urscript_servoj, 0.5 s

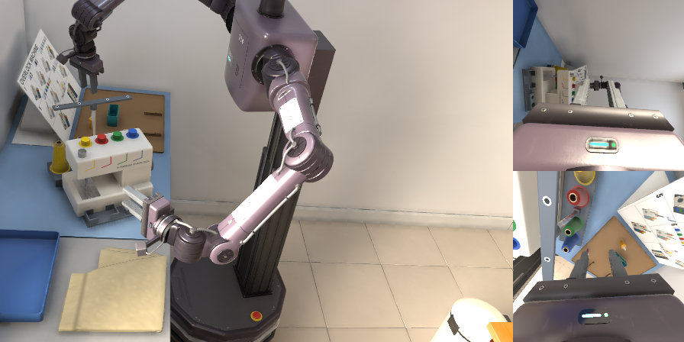R joints 109 32 -131 81 -69 21 -84, 540 -268 290, -8 -7 -99, 63 -77 0, 38. L joints 68 85 -118 81 57 57 8, 485 395 380, 56 -83 0, 0 -1 100, 32. Torso joints 873. Base. Camera 627 1388 1282, -33 -72 -61, -94 28 18
servoj([1.9049, 0.5669, -2.2881, 1.4133, -1.1963, 0.3667, -1.4621]) # right
rq_move(167) # right
servoj([1.1874, 1.4882, -2.0578, 1.4212, 0.9879, 0.9871, 0.1389]) # left
rq_move(180) # left
set_torso([0.873])
set_base([0.000, 0.000, 0.0000])

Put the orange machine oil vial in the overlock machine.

servoj([1.6498, 0.6960, -2.2051, 1.2613, -1.1546, 0.1816, -1.8983]) # right
servoj([1.1853, 1.4851, -2.0601, 1.4173, 0.9952, 0.9860, 0.1429]) # left
